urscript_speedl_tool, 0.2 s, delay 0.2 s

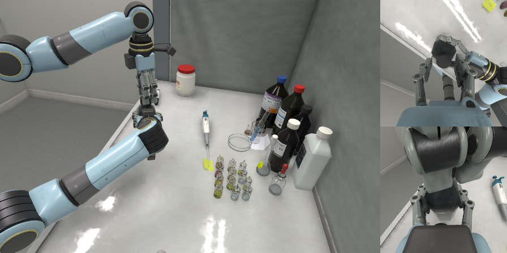R -120 450 661, -20 35 92, 97 -3 22, 52. L -118 366 645, 2 100 -1, 51 -2 -86, 52. Camera 579, 4 59 80, 100 -6 0

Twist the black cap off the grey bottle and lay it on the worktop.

speedl(in_tool([0.000, 0.000, 0.000, 0.00, 0.00, 0.00]), a=5) # right
rq_move(142) # right
speedl(in_tool([-0.001, 0.000, 0.002, 0.00, 0.00, 0.00]), a=5) # left
rq_move(126) # left
